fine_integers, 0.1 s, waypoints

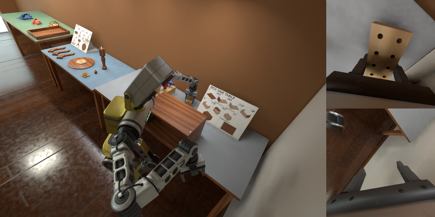R 405 -249 1038, 29 1 -96, 86 43 27, 85. L 342 632 785, -3 -15 -99, 99 -17 0, 60. Base. Camera 283 -665 1780, -10 74 -66, 97 22 9
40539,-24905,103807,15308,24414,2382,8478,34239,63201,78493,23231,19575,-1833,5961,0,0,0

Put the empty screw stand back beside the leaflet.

40479,-25004,103794,15241,24470,2306,8478,34334,63158,78479,23240,19585,-1819,4455,50,-8,-6
